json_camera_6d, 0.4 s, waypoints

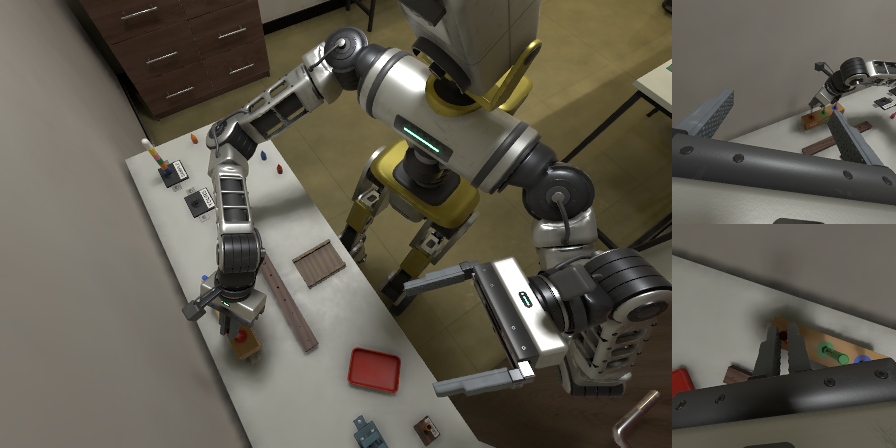R -214 213 648, -25 79 55, -90 -40 16, 10. L 107 126 376, -94 30 17, -11 -73 68, 110. Base. Camera 1634, 3 -43 -90
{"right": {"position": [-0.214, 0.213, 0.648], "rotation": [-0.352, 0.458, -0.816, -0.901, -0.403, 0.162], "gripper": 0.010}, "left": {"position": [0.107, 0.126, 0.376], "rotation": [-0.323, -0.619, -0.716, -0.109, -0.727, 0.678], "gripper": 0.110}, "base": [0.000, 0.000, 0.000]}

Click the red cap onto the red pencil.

{"right": {"position": [-0.216, 0.222, 0.672], "rotation": [-0.363, 0.499, -0.787, -0.901, -0.404, 0.159], "gripper": 0.000}, "left": {"position": [0.106, 0.127, 0.376], "rotation": [-0.324, -0.618, -0.716, -0.108, -0.728, 0.677], "gripper": 0.110}, "base": [0.000, 0.000, 0.000]}
